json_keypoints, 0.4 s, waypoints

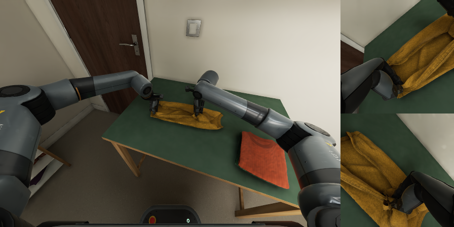R 601 -153 47, -39 5 -92, 91 -12 -39, 0, tips 16 32 123, 23 46 123, 6 46 124, -13 47 121. L 628 93 37, -20 5 -98, -95 22 20, 0, tips 17 -33 123, 23 -47 124, 6 -45 124, -13 -48 121. Base. Head 0 46. Camera 131 0 524, 70 0 -72, 0 -100 0
{"right": {"points": [648.4, -158.7, 157.6, 592.2, -151.7, 51.3, 610.4, -154.0, 43.4], "thumb": [15.8, 31.9, 123.4], "index": [23.4, 46.0, 123.4], "middle": [5.6, 45.9, 124.0], "ring": [-12.6, 47.4, 121.1]}, "left": {"points": [651.3, 87.8, 154.6, 618.1, 95.5, 39.1, 637.2, 91.0, 35.0], "thumb": [16.5, -33.0, 122.9], "index": [23.5, -47.1, 123.8], "middle": [5.6, -45.4, 123.7], "ring": [-12.6, -47.7, 121.4]}, "base": [0.0, 0.0, 0.000], "head": [0.001, 0.800]}

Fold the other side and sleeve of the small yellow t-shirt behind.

{"right": {"points": [653.0, -160.5, 157.2, 596.3, -153.4, 51.2, 614.4, -155.8, 43.2], "thumb": [20.1, 61.3, 111.4], "index": [22.4, 31.3, 116.4], "middle": [5.6, 39.3, 119.9], "ring": [-12.7, 47.3, 121.1]}, "left": {"points": [653.9, 86.9, 154.5, 620.5, 94.6, 39.1, 639.6, 90.1, 35.0], "thumb": [19.7, -60.3, 111.9], "index": [22.5, -31.8, 116.6], "middle": [5.6, -39.1, 120.2], "ring": [-12.2, -48.5, 121.4]}, "head": [-0.001, 0.799]}
